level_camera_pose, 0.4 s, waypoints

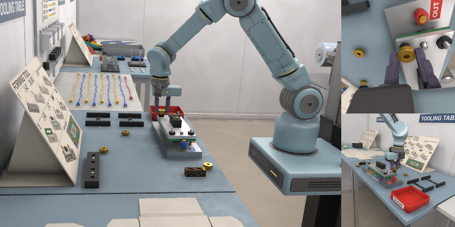R -18 391 1413, 0 100 0, 98 0 20, 27. Base. Camera 480, 2 27 96, 100 -7 0
R495598603500600500598500520027 B500500500

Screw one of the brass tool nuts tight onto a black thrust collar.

R496598606500600500576500435000
